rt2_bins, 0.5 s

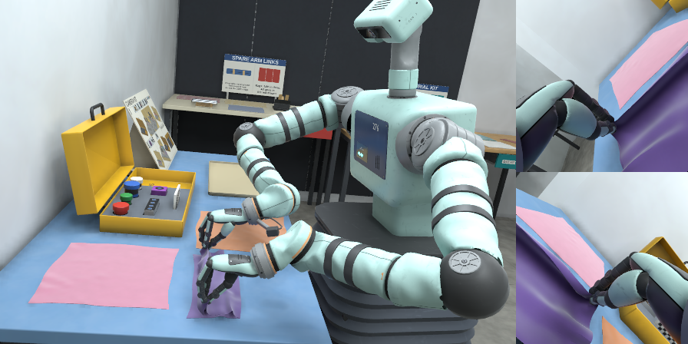R 482 37 39, 44 -3 -90, 90 -5 44, 0, tips 10 32 106, 18 39 105, 2 41 106. L 496 249 38, 43 -3 -90, -90 6 -43, 0, tips 12 -30 105, 16 -40 105, 5 -38 105. Base. Camera 566 955 488, -19 -94 -28, -98 17 11

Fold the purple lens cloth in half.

0 121 128 133 129 137 128 255 128 128 128 128 128 128 128 128 128 121 129 133 128 137 128 255 128 128 128 128 128 128 128 128 128 128 128 128
